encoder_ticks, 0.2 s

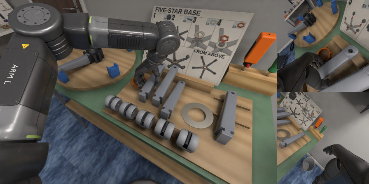R joints 129 88 -64 127 -79 105 -139, 328 -361 255, 0 0 -100, 100 0 0, 96, tips 15 -12 123, 21 106 124, 4 106 125, -13 107 122, -28 104 102. L joints 122 25 -111 93 95 -97 142, 529 144 59, -5 -23 -97, -17 -96 24, 50, tips 15 -14 125, 21 -80 126, 4 -79 125, -13 -80 122, -27 -82 109. Torso joints 172. Base. Head 22 39. Camera 161 30 430, 60 29 -74, 36 -93 -7
3520,3047,1324,3495,1148,3239,464,96,15,-12,123,21,106,124,4,106,125,-13,107,122,-28,104,102,3435,2337,787,3103,3129,944,3664,50,15,-14,125,21,-80,126,4,-79,125,-13,-80,122,-27,-82,109,172,0,0,2048,2296,2489

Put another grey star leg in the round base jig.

3520,3047,1324,3495,1148,3239,464,96,15,-12,123,21,106,124,4,106,125,-13,107,122,-28,104,102,3429,2337,785,3106,3124,949,3669,50,15,-14,125,21,-80,126,4,-79,125,-13,-80,122,-27,-82,109,173,0,0,2048,2295,2488
